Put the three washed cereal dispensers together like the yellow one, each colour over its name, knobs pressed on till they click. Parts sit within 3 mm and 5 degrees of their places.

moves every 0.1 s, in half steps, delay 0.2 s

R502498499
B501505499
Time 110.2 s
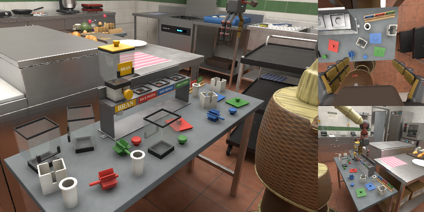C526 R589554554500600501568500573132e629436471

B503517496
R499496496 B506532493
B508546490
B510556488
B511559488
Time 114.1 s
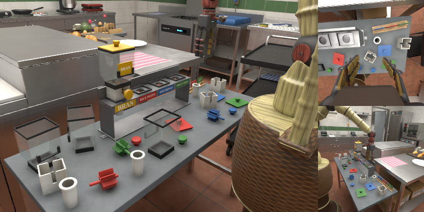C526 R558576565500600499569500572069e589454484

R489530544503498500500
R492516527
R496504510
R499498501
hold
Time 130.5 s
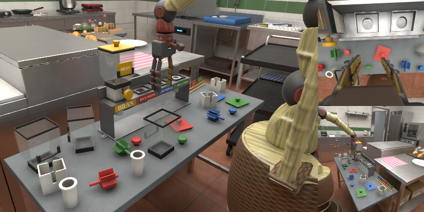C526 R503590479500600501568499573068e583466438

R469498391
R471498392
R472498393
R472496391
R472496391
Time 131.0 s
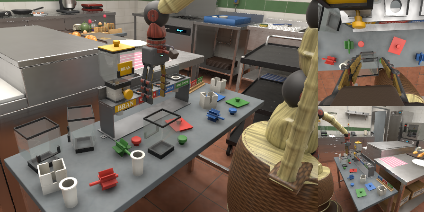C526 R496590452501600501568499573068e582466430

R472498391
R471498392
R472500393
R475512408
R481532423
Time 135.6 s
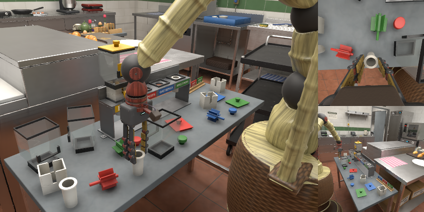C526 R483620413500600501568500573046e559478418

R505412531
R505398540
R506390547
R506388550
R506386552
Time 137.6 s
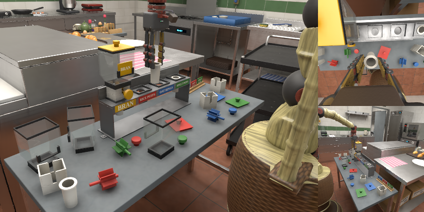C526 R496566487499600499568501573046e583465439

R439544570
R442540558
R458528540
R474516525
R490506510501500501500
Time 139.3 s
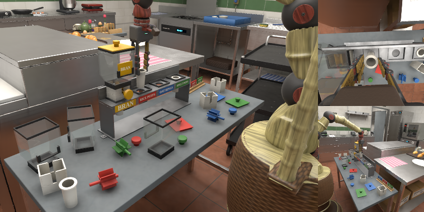C526 R481580504495600505568499573046e568473450

R506510497
R504502499500500500500
R503502500
R500500500496500496500
R500500503493500493500
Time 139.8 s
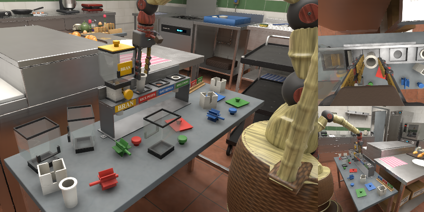C526 R482584504492599508568500573046e569473449

R497500506492500491500
R496500507493500493500
R499502504493500493500
R500502503494500494500
R500502503
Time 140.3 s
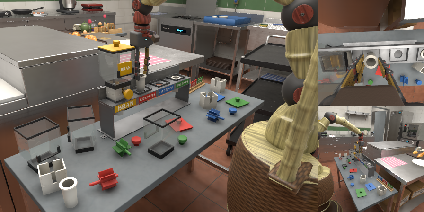C526 R480585505498600503568500573046e564476452

hold
R503498500
hold
hold
hold
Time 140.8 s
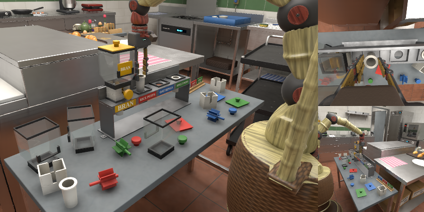C526 R480586505500600501568500573046e563477453

R503504500
R503510500
R503524500
R503532500
R504540499
R503540500
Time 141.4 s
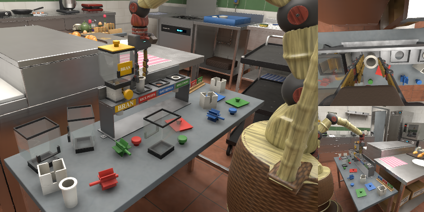C526 R480590505500600501568500573046e561478454

R503534500
R503524500
R504514499
R503506500
R501502499
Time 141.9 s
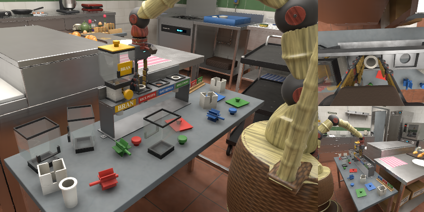C526 R480599505500600501568500573045e559481456

hold
hold
R503496500
hold
R503496500499500499506
hold
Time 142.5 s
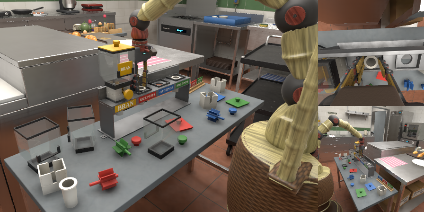C526 R480600505500600501568500573045e559481456

hold
hold
hold
hold
hold
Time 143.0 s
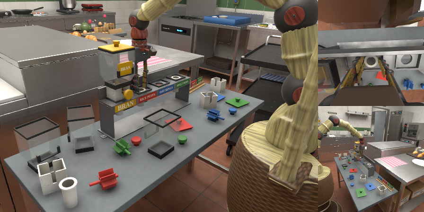C526 R480600505500600500568500573051e558481456

hold
hold
R503490500
R504480499
R506458497
R510436493
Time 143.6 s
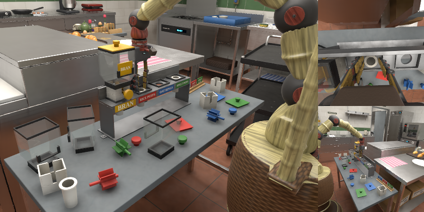C526 R480599505501600500568499573051e559481456

R514414489
R517398486
R519386485
R520382483
R520380483500500500500
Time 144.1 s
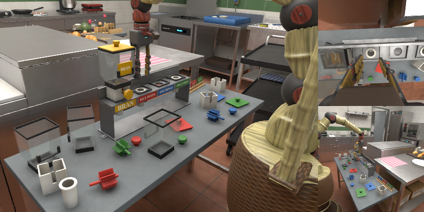C526 R483578502500600500568500573051e567473450

R520382483
R519382482
R517390478499500499517
R510404465
R499426448
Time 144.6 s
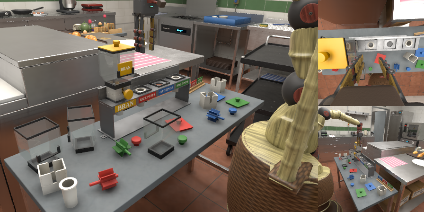C526 R487549498500600501568500573051e577466444

R487454423
R476474406
R471490392
R468494389
R468498389
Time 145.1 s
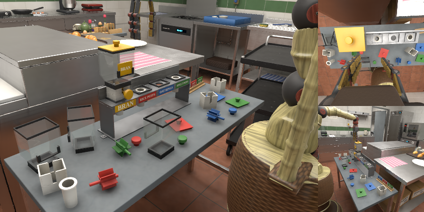C526 R483538478500600501568499573068e579464436

R468498389
R466506391
R466514396499500501500
R466534405
R468550412
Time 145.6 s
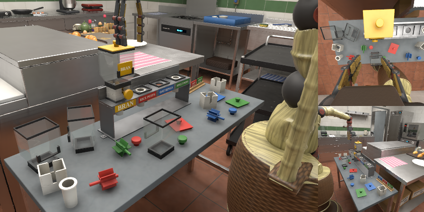C526 R474540450500600501568499573068e576464429

R466568419
R466576424
R466582427
R467584426
R467584426
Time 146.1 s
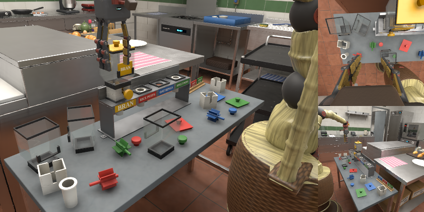C526 R465557430501600501568499573068e567468424

R467582426
R466582427
R466582427
R466582427
R466584427
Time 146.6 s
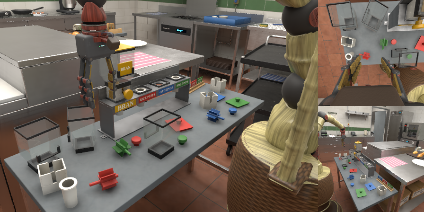C526 R455578411501600500568499573068e554476418

R466584427
R464582426
R464582426
R466582427
R470574434
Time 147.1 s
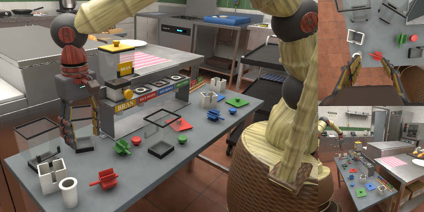C526 R446599392501600500568499573068e540488409

R474564444
R482544462
R490528476
R496510490
R500502497
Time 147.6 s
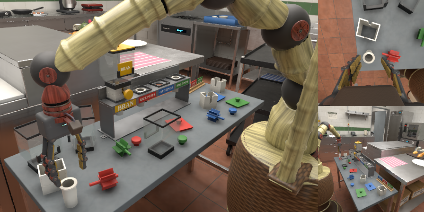C526 R439614379500600500568500573068e531499402

hold
hold
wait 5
R504494501
hold
hold
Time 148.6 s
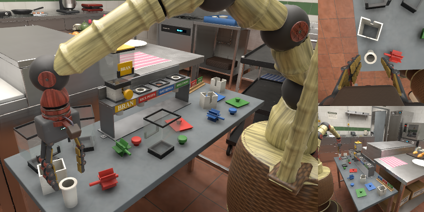C526 R439615379500600500568500573068e531499402

hold
R501500501
R500504500
R499512501501500501500
R499518501
R501522501
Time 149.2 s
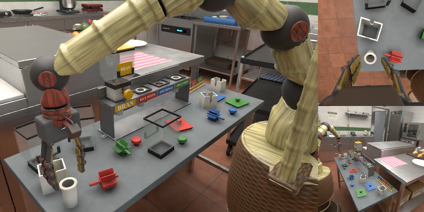C526 R439615379500600500568500573068e531500402

R503522500
R503514500500500500500
R503508500
hold
hold
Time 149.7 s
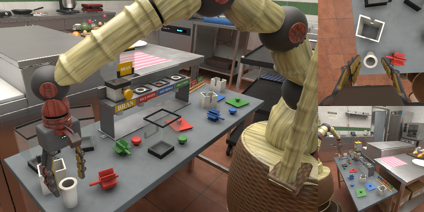C526 R439621379500600500568500573069e529502401

R503496500500500500475
hold
hold
hold
hold
hold
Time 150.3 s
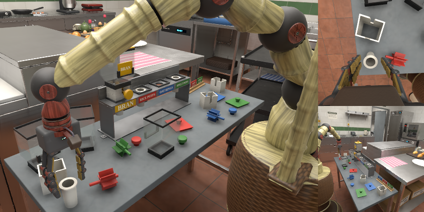C526 R439622379500600500568500573062e529503401

hold
hold
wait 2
R501488501
R504478504
R513458513
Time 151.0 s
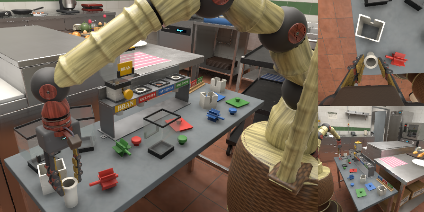C526 R439621379500600500568500573045e529502401

R524444524
R535426542
R543418553
R548412562
R551412564
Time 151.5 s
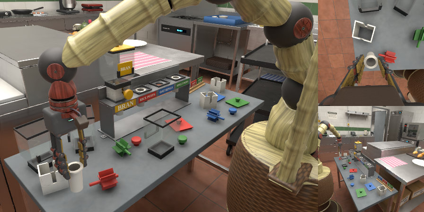C526 R444607387499600500568500573045e537492406

R553412566
R554412567
R554412567
R553414569
R551420570
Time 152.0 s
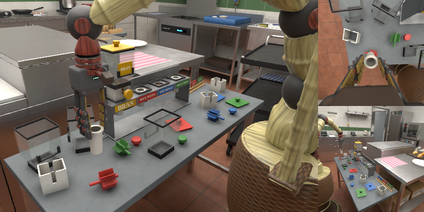C526 R457586403499600500568501573045e554477415

R551430576
R551448584
R552466594
R552482603
R551490607
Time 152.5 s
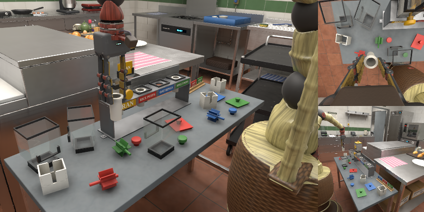C526 R470572423499600500568500574045e569469423

R549496608
R551498607
R551496607
R551496610
R549496611
